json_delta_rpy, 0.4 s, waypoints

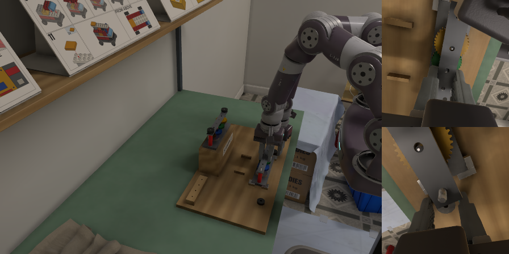R 354 -115 34, 0 0 -100, 97 -24 0, 35. L 370 7 82, 0 0 -100, -100 -2 0, 21. Base. Camera 253 937 789, 34 -77 -54, -91 -40 -1

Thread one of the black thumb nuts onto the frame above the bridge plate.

{"right": {"position": {"x": -0.6, "y": 0.1, "z": -1.8}, "grip": 0.00}, "left": {"position": {"x": 0.7, "y": -0.1, "z": -0.3}, "rotation": {"roll": 0.0, "pitch": -0.1, "yaw": 0.0}, "grip": 0.34}}
